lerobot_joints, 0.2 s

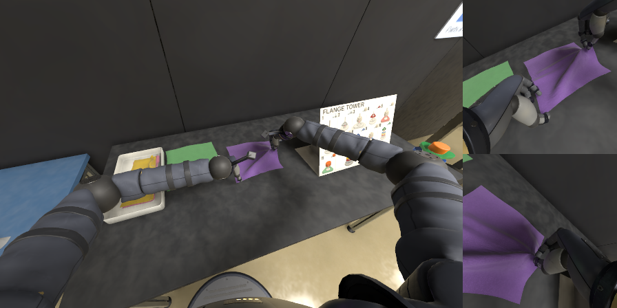R joints 71 49 -82 85 51 -56 41, 649 -296 53, -2 -9 -100, 100 5 -2, 0, tips 15 39 123, 17 53 124, 6 45 62, -10 43 56, -22 41 51. L joints 66 14 -89 97 31 -69 101, 525 -99 40, -2 -37 -93, -100 -5 5, 27, tips 15 -17 125, 15 -76 126, 6 -43 74, -10 -41 66, -21 -39 59. Torso joints 689. Base. Head -8 46. Camera 130 -11 581, 69 -10 -72, -14 -99 0
{"right_j1.pos": 71.1, "right_j2.pos": 49.2, "right_j3.pos": -82.3, "right_j4.pos": 85.1, "right_j5.pos": 51.2, "right_j6.pos": -56.3, "right_j7.pos": 41.5, "right_grip.pos": 0, "right_thumb_x.pos": 15.1, "right_thumb_y.pos": 39.0, "right_thumb_z.pos": 123.2, "right_index_x.pos": 16.6, "right_index_y.pos": 53.0, "right_index_z.pos": 123.9, "right_middle_x.pos": 6.3, "right_middle_y.pos": 45.2, "right_middle_z.pos": 62.5, "right_ring_x.pos": -10.0, "right_ring_y.pos": 43.1, "right_ring_z.pos": 56.2, "right_little_x.pos": -22.0, "right_little_y.pos": 41.4, "right_little_z.pos": 51.3, "left_j1.pos": 66.1, "left_j2.pos": 14.2, "left_j3.pos": -88.6, "left_j4.pos": 96.9, "left_j5.pos": 30.9, "left_j6.pos": -68.8, "left_j7.pos": 100.8, "left_grip.pos": 28, "left_thumb_x.pos": 15.1, "left_thumb_y.pos": -17.3, "left_thumb_z.pos": 124.5, "left_index_x.pos": 15.5, "left_index_y.pos": -75.7, "left_index_z.pos": 125.8, "left_middle_x.pos": 6.2, "left_middle_y.pos": -43.2, "left_middle_z.pos": 73.8, "left_ring_x.pos": -10.3, "left_ring_y.pos": -40.6, "left_ring_z.pos": 65.9, "left_little_x.pos": -21.2, "left_little_y.pos": -39.3, "left_little_z.pos": 59.4, "t1.pos": 688.8, "forward.pos": 0.0, "left.pos": 0.0, "turn_left.pos": 0.0, "pan.pos": -8.1, "tilt.pos": 45.9}

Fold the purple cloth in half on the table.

{"right_j1.pos": 71.3, "right_j2.pos": 49.3, "right_j3.pos": -82.3, "right_j4.pos": 85.3, "right_j5.pos": 51.3, "right_j6.pos": -56.5, "right_j7.pos": 41.4, "right_grip.pos": 0, "right_thumb_x.pos": 16.3, "right_thumb_y.pos": 52.0, "right_thumb_z.pos": 118.2, "right_index_x.pos": 18.0, "right_index_y.pos": 42.0, "right_index_z.pos": 119.4, "right_middle_x.pos": 6.2, "right_middle_y.pos": 45.2, "right_middle_z.pos": 62.5, "right_ring_x.pos": -10.2, "right_ring_y.pos": 42.9, "right_ring_z.pos": 56.2, "right_little_x.pos": -21.6, "right_little_y.pos": 41.4, "right_little_z.pos": 51.4, "left_j1.pos": 67.8, "left_j2.pos": 13.3, "left_j3.pos": -88.2, "left_j4.pos": 91.0, "left_j5.pos": 33.4, "left_j6.pos": -65.0, "left_j7.pos": 97.4, "left_grip.pos": 28, "left_thumb_x.pos": 15.2, "left_thumb_y.pos": -17.3, "left_thumb_z.pos": 124.5, "left_index_x.pos": 15.5, "left_index_y.pos": -75.9, "left_index_z.pos": 125.9, "left_middle_x.pos": 6.2, "left_middle_y.pos": -43.2, "left_middle_z.pos": 73.9, "left_ring_x.pos": -10.4, "left_ring_y.pos": -40.6, "left_ring_z.pos": 66.0, "left_little_x.pos": -20.8, "left_little_y.pos": -39.0, "left_little_z.pos": 59.3, "t1.pos": 687.1, "forward.pos": 0.0, "left.pos": 0.0, "turn_left.pos": 0.0, "pan.pos": -8.0, "tilt.pos": 45.9}
